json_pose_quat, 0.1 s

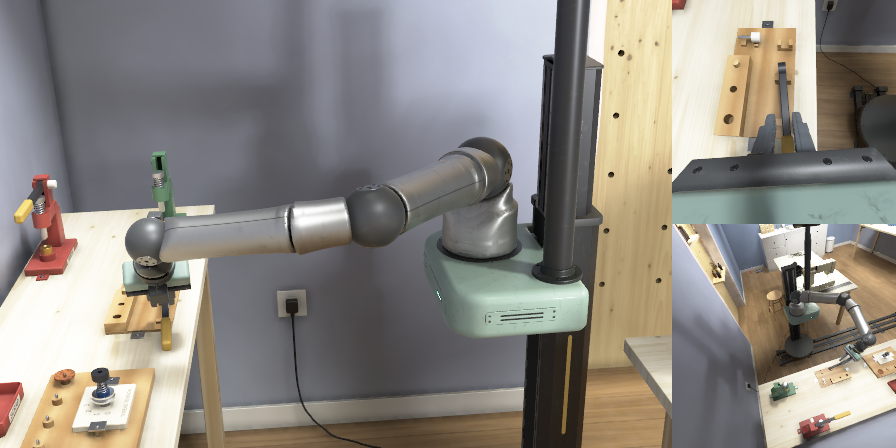R 650 99 59, 5 -63 -78, -100 -10 1, 20. Base. Camera 434 1587 794, -7 -92 -38, -100 9 -4
{"arm": {"position": [0.650, 0.099, 0.059], "rotation": [0.229, 0.699, -0.632, 0.244], "gripper": 0.020}, "base": [0.000, 0.000, 0.000]}

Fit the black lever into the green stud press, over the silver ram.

{"arm": {"position": [0.650, 0.101, 0.058]}}
